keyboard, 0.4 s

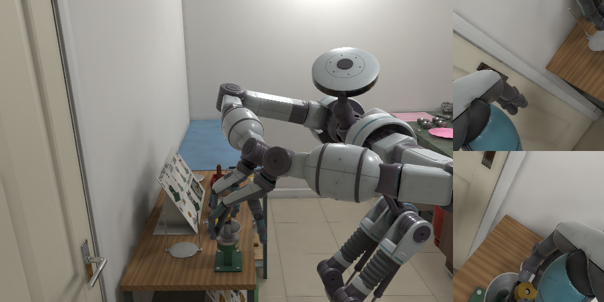R -22 677 1242, 2 100 -1, -100 2 3, 22, tips 22 36 153, 34 78 154, 9 78 154. L 15 605 977, -6 96 -26, 96 -1 -28, 119, tips 22 13 151, 30 -130 153, 6 -130 155. Base. Camera 1683, -1 33 94, 100 3 0

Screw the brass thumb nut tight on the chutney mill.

R> d1 w1 e19 z2 thumb -3 -21 5 index 2 9 3 middle 1 9 3 L> x1
